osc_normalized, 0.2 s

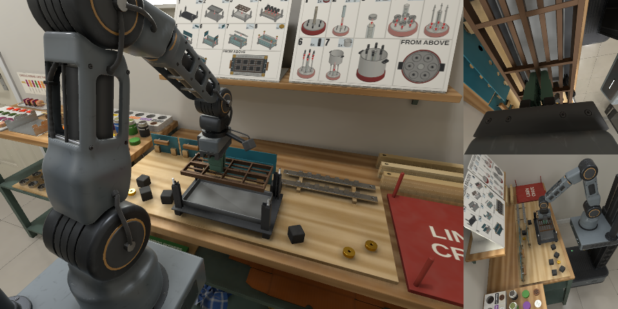R 416 -35 164, 0 1 -100, -100 -1 0, 6. Base. Camera -120 -298 560, 79 32 -52, 36 -93 -3

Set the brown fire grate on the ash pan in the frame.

[0.000, 0.001, -0.083, 0.000, 0.000, 0.000, 1.00, 0.000, 0.000, 0.000]
